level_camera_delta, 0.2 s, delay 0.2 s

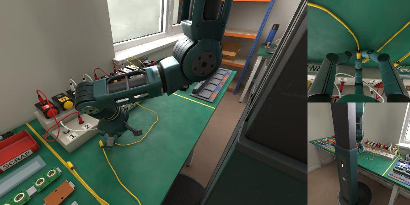R -155 421 351, -26 96 11, -78 -15 -60, 18, tips 0 -18 152, 15 9 152, -14 8 151. Base. Camera 442, 1 58 82, 100 -2 0

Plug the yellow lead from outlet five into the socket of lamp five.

R492504503500500500494t500504500i496498500m500500501 B500500500
